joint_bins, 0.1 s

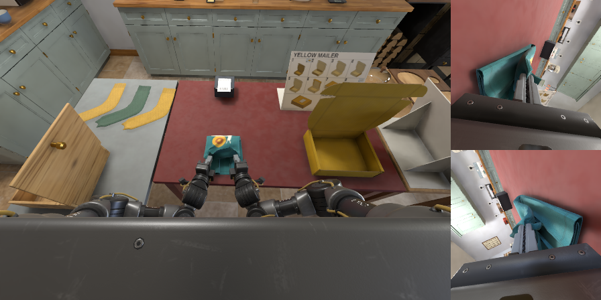R joints 30 13 -111 90 83 -46 -60, 468 -49 60, 92 15 -37, -37 1 -93, 2. L joints 22 20 -99 96 73 -38 -64, 461 71 61, 91 -19 -37, 37 0 93, 3. Torso joints 866. Base. Head 0 60. Camera 117 0 745, 50 0 -87, 0 -100 0

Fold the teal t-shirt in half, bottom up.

124 128 132 127 129 136 124 13 124 127 133 127 128 136 124 12 127 128 128 128 128 128
